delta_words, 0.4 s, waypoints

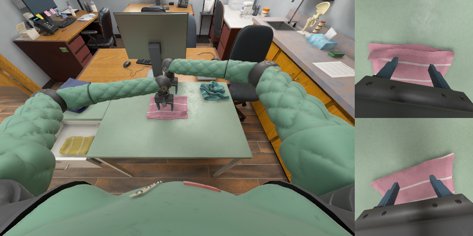R -53 624 683, 0 100 0, 99 0 -13, 80. L -80 624 516, 0 100 0, -99 0 12, 80. Base. Head 0 54. Camera 1511, 0 82 57, 100 0 0

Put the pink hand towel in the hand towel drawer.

R left 17 down 10 away 2 ccw 7 L right 10 down 9 away 9 ccw 7 B500500500
